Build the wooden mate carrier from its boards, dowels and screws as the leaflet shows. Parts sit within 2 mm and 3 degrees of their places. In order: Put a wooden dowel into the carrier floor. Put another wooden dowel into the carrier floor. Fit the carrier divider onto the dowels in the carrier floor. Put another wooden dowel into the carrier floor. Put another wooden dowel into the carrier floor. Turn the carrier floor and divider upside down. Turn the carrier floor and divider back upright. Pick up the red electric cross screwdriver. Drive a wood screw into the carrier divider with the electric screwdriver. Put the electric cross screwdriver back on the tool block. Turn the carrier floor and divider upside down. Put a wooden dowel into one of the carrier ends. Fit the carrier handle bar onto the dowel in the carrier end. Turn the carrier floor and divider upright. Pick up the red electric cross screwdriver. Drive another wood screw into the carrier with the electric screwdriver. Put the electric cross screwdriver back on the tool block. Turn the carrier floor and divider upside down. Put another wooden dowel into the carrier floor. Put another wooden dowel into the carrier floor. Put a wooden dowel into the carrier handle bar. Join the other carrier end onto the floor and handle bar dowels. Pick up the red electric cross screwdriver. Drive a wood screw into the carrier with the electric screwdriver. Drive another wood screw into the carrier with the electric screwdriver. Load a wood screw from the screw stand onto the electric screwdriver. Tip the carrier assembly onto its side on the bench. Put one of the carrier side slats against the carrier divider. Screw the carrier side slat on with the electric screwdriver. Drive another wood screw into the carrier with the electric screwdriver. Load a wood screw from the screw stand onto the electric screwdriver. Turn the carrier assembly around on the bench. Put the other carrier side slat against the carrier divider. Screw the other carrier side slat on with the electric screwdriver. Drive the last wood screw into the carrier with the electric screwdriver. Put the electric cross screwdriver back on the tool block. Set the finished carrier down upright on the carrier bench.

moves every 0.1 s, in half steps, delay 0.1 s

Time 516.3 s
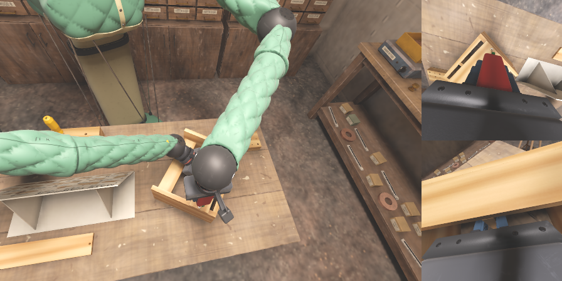C559 R529701325576558469463500407016e401590295 L513650290500600501402500480042e561587407

L499500504
L501470506
L507452517
L513446534
L526456567
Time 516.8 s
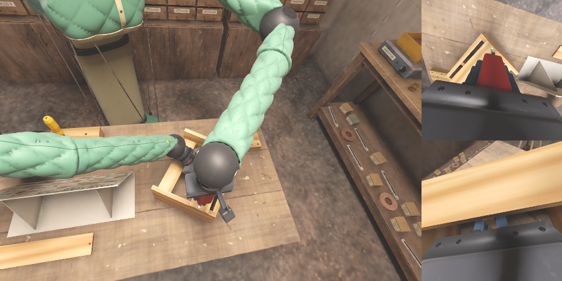C559 R529701325576558470463500407016e401590295 L514646292500600501402501482042e564583410

L545464596
L558474619
L563482626
L564492628e555498609
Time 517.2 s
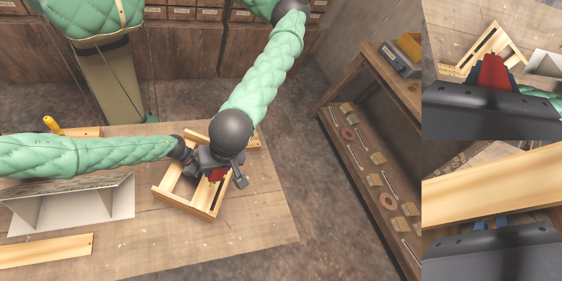C559 R529701325576558469462500407016e400590295 L524640312501600500402501482042e578581431

L564498628e552496618
L564504630e544502621
L564512628e537506622
L561518622e530502621
